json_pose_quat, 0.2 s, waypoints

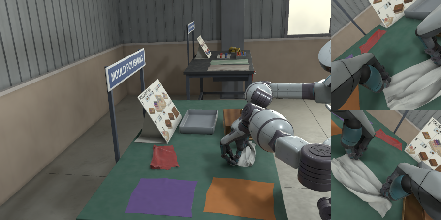R 600 -21 20, -15 -2 -99, 99 8 -15, 0, tips 19 55 153, 33 57 153, 5 60 154. L 642 158 21, -14 2 -99, -98 10 14, 0, tips 21 -52 152, 32 -62 155, 7 -61 153. Base. Camera 627 1549 733, 22 -92 -31, -98 -21 -6
{"right": {"position": [0.600, -0.021, 0.020], "rotation": [0.046, -0.676, -0.733, 0.058], "gripper": 0.000, "thumb": [0.019, 0.055, 0.153], "index": [0.033, 0.057, 0.153], "middle": [0.005, 0.060, 0.154]}, "left": {"position": [0.642, 0.158, 0.021], "rotation": [0.047, 0.669, -0.740, -0.054], "gripper": 0.000, "thumb": [0.021, -0.052, 0.152], "index": [0.032, -0.062, 0.155], "middle": [0.007, -0.061, 0.153]}, "base": [0.000, 0.000, 0.000]}

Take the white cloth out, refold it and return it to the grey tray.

{"right": {"position": [0.601, -0.021, 0.021], "rotation": [0.042, -0.676, -0.734, 0.054], "thumb": [0.024, 0.077, 0.143], "index": [0.029, 0.045, 0.148], "middle": [0.007, 0.054, 0.151]}, "left": {"position": [0.642, 0.158, 0.019], "rotation": [0.047, 0.668, -0.741, -0.050], "thumb": [0.024, -0.072, 0.144], "index": [0.029, -0.047, 0.148], "middle": [0.007, -0.058, 0.151]}}
